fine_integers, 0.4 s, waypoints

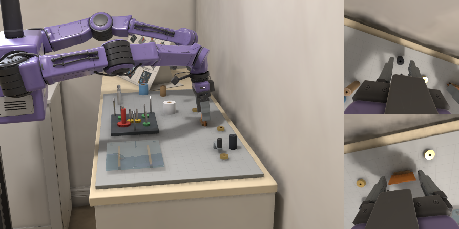R 672 -84 52, 11 -1 -99, -10 -100 0, 88. L 735 163 83, 31 2 -95, 5 -100 0, 43. Base. Camera 230 -1585 574, 20 93 -32, 98 -22 -2
67154,-8379,5213,31282,-1558,1661,8786,73483,16253,8335,-30928,-741,-4880,4268,0,0,0

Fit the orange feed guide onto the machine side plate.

67191,-8398,5217,31307,-1335,1577,5786,73491,16228,8318,-30960,-632,-4811,4268,-1,0,0
